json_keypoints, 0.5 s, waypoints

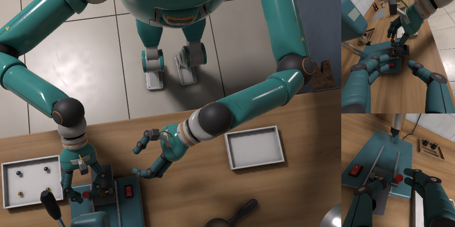R 634 -336 91, 82 -5 -58, 19 -92 34, 25, tips 0 -22 146, 12 20 147, -12 21 147. L 575 -180 158, 24 -78 -57, -94 -3 -35, 40, tips 0 29 145, 12 -27 147, -12 -28 147. Camera 625 -123 960, -19 5 -98, 15 99 2
{"right": {"points": [536.5, -330.7, 160.3, 630.1, -315.3, 83.4, 638.6, -357.0, 98.6], "thumb": [0.0, -21.7, 145.7], "index": [11.5, 20.3, 147.1], "middle": [-11.5, 20.8, 147.1]}, "left": {"points": [546.8, -85.8, 226.6, 547.3, -180.7, 147.3, 603.1, -179.1, 168.2], "thumb": [0.0, 29.2, 145.5], "index": [11.5, -27.5, 146.9], "middle": [-11.5, -27.7, 146.7]}}

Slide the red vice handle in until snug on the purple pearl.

{"right": {"points": [538.7, -331.2, 157.7, 633.5, -321.5, 82.9, 639.7, -352.0, 94.0], "thumb": [0.0, -16.2, 145.8], "index": [11.5, 14.2, 147.1], "middle": [-11.5, 15.2, 147.1]}, "left": {"points": [546.7, -85.7, 226.6, 547.3, -180.6, 147.3, 603.0, -179.0, 168.1], "thumb": [0.0, 29.3, 145.4], "index": [11.5, -27.6, 146.8], "middle": [-11.5, -27.8, 146.6]}}
